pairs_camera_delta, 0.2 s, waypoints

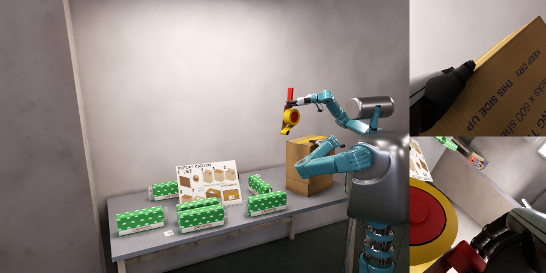R 555 -219 1797, -58 -6 81, -80 19 -56, 17, tips 14 28 124, 24 61 126, 6 59 125. L 772 113 1870, 6 75 66, 20 63 -75, 30, tips 55 -104 74, 27 -144 96, 4 -154 102. Base. Camera 1607, -5 -98 -21

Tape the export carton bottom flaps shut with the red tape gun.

R: position x=+16 y=-2 z=+11 rotation rx=+1.9 ry=+0.5 rz=-2.7 grip=-15 thumb thumb_x=+3 thumb_y=+27 thumb_z=-9 index index_x=-3 index_y=-18 index_z=-6 middle middle_x=+0 middle_y=-10 middle_z=-4 | L: position x=+0 y=+9 z=+1 rotation rx=-2.5 ry=+0.3 rz=-0.4 grip=-15 thumb thumb_x=+0 thumb_y=+0 thumb_z=+0 index index_x=+0 index_y=+1 index_z=+1 middle middle_x=+0 middle_y=+17 middle_z=+15 | base forward=+0 left=+0 turn_left=+0.0
